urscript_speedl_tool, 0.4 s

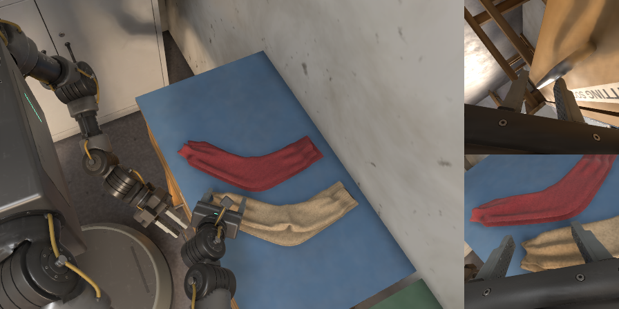R 23 1061 466, 24 53 81, 96 0 -29, 79. L -103 1220 443, 78 41 -48, 59 -75 31, 36. Base. Camera 1926, 3 87 49, 100 -4 0

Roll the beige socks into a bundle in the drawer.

speedl(in_tool([0.000, 0.000, 0.000, 0.00, 0.00, 0.00]), a=5) # right
rq_move(73) # right
speedl(in_tool([0.000, 0.001, 0.001, 0.00, 0.01, 0.01]), a=5) # left
rq_move(255) # left
set_base([0.000, 0.000, 0.000])
